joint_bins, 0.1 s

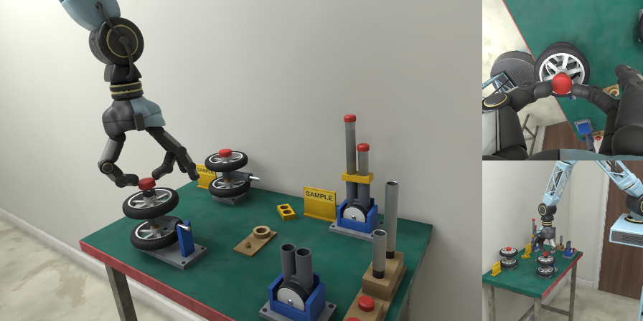R joints -41 42 -25 122 44 24 6, 565 186 163, 1 0 -100, 91 -42 1, 27, tips 0 -28 158, 30 94 177, 0 23 160, -30 94 176. Torso joints 666. Camera 163 -387 420, 74 58 -33, 59 -80 -11

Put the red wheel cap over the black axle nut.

128 129 129 128 128 127 128 21 128 128 128 128 128 128 128 128 128 128 128 128 128
